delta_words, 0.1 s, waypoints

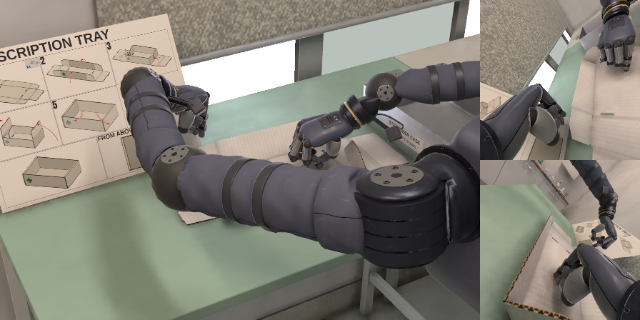R 115 866 1307, -33 94 5, -89 -29 -34, 0, tips 21 44 80, 18 45 124, 6 43 75, -10 40 66, -22 39 59. L -91 798 1350, 12 97 22, -52 25 -82, 0, tips 21 -44 80, 17 -48 125, 6 -44 74, -10 -40 66, -22 -39 60. Base. Camera 882, -1 54 84, 100 1 0

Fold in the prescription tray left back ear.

R right 1 down 15 away 1 tipright 1t500500500i499503501m500500501r500500500l500500500 L left 16 down 10 away 11 ccw 1 tipright 1t500499501i500501500m500500500r500500500l500500501 B500500500
